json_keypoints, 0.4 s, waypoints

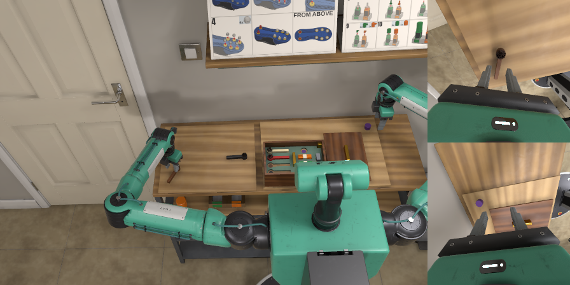R 633 -330 157, 0 0 -100, -100 2 0, 53. L 507 542 73, 0 0 -100, -46 -89 0, 34. Base. Camera -534 214 1637, 59 8 -80, 1 -100 -9
{"right": {"points": [633.7, -330.3, 276.6, 669.8, -330.9, 156.5, 596.8, -329.5, 156.7]}, "left": {"points": [506.6, 542.5, 193.2, 494.4, 518.0, 73.3, 519.0, 566.0, 73.1]}, "base": [0.0, 0.0, 0.000]}

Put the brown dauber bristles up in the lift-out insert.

{"right": {"points": [633.7, -330.3, 276.7, 669.7, -330.8, 156.5, 596.8, -329.5, 156.8]}, "left": {"points": [507.0, 541.5, 154.4, 494.9, 516.9, 34.5, 519.1, 565.1, 34.3]}}
